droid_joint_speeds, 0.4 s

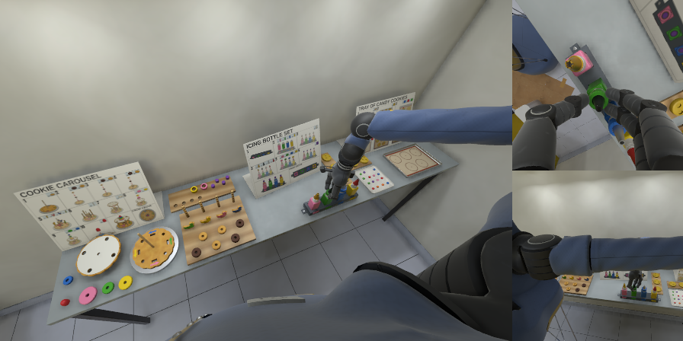R joints 83 74 -110 118 -67 -14 160, 541 -483 118, 0 1 -100, 88 -48 0, 25, tips 0 -25 177, 15 22 178, -15 23 178. Torso joints 874. Base. Head -15 50. Camera 138 -20 885, 61 -16 -77, -26 -97 0

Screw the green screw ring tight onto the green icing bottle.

[0.00, 0.00, 0.00, 0.00, 0.00, 0.00, 0.00, 0.78, 0.000, -0.017, 0.002, 0.000, 0.014, 0.001, 0.000, 0.014, 0.000, 0.000, 0.000, 0.000, 0.000, 0.00, 0.00]
